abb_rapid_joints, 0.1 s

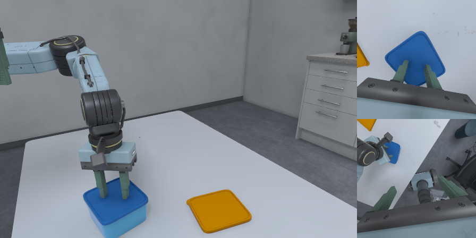R joints 120 10 -94 80 -61 97 -110, 421 0 358, 0 0 -100, 0 -100 0, 110. L joints 94 24 -110 74 99 -73 -32, 539 152 75, 0 0 -100, -99 -17 0, 42. Torso joints 205. Camera 815 -232 425, -27 89 -36, 96 28 -3
T_ROB_R: MoveAbsJ [120.5,10.5,-93.7,80.0,-60.8,97.0,-109.6], vmax, fine, tool0;
T_ROB_R: g_MoveTo 110.0;
T_ROB_L: MoveAbsJ [93.8,24.2,-109.9,74.2,98.6,-73.3,-32.2], vmax, fine, tool0;
T_ROB_L: g_MoveTo 42.3;
Set_torso [204.5];

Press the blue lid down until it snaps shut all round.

T_ROB_R: MoveAbsJ [120.5,10.5,-93.7,80.1,-60.8,97.0,-109.5], vmax, fine, tool0;
T_ROB_L: MoveAbsJ [94.7,24.8,-109.4,75.2,98.8,-74.2,-31.8], vmax, fine, tool0;
T_ROB_L: g_MoveTo 70.3;
